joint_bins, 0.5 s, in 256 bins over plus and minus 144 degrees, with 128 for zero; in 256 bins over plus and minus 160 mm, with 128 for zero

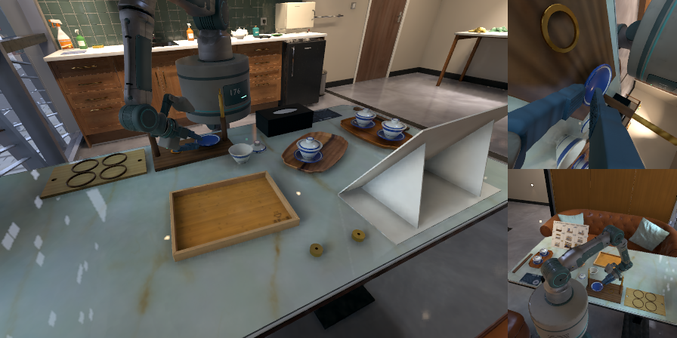R joints 59 70 85 13 75 -84, 288 -318 801, -20 75 -63, -18 60 78, 13. Torso joints 255. Base. Camera 988 -703 1187, -60 57 -56, 71 71 -3

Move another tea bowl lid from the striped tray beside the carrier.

119 120 134 131 121 132 37 128 128 128 128
